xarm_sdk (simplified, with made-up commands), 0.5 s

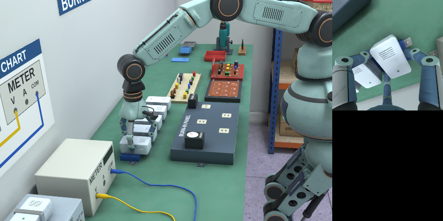R 543 352 50, 1 1 -100, 85 52 1, 73, tips 0 -44 146, 41 24 146, -37 20 146. Base. Camera 137 1471 706, 23 -88 -42, -97 -24 -5
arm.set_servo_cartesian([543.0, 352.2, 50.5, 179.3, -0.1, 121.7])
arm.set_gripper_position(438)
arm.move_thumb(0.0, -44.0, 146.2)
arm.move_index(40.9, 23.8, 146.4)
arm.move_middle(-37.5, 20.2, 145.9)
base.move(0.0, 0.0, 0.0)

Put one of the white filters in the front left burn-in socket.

arm.set_servo_cartesian([539.1, 350.7, 76.4, 179.4, -0.1, 123.2])
arm.set_gripper_position(339)
arm.move_thumb(0.0, -35.9, 145.2)
arm.move_index(27.0, 15.5, 144.4)
arm.move_middle(-26.3, 19.0, 144.4)
